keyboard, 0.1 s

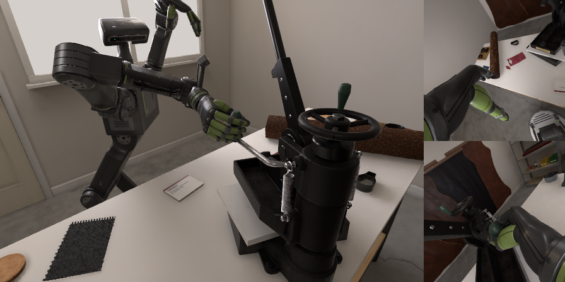R 70 228 541, 89 33 -30, -32 0 -95, 3, tips 16 34 123, 21 50 123, 4 52 123, -12 56 121, -28 60 109. L -114 33 985, 0 100 0, -100 0 6, 96, tips 15 12 123, 21 -106 124, 4 -106 125, -13 -107 122, -28 -104 102. Camera 555, -2 45 89, 100 4 0

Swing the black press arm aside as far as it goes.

R> a10 s14 q2 x3 L> a1 s1
